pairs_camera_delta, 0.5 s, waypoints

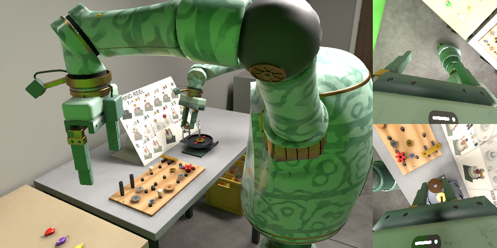R 6 3 1387, -19 97 17, -68 -26 68, 36. L -147 61 577, 4 92 38, 17 -38 91, 110. Base. Camera 670, -4 -92 -38

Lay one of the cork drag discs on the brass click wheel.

R: position x=+47 y=-37 z=+39 rotation rx=+0.1 ry=+0.8 rz=+0.2 grip=-8 | L: position x=+0 y=+0 z=+0 rotation rx=+0.0 ry=+0.0 rz=+0.1 | base forward=+0 left=+0 turn_left=+0.0
